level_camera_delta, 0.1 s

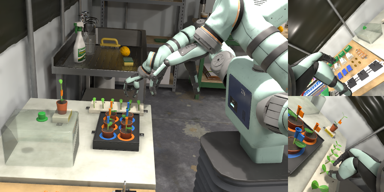R -22 607 1403, 0 100 0, -99 0 13, 9, tips 13 24 104, 13 55 105, 6 37 62. L 89 270 669, 0 100 0, 99 0 13, 81, tips 13 10 103, 18 -89 104, 3 -90 105. Base. Camera 704, 3 40 92, 100 -7 0

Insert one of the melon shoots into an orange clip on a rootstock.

R499511501500500500501t500500500i500500500m500500500 L500500500 B500500500
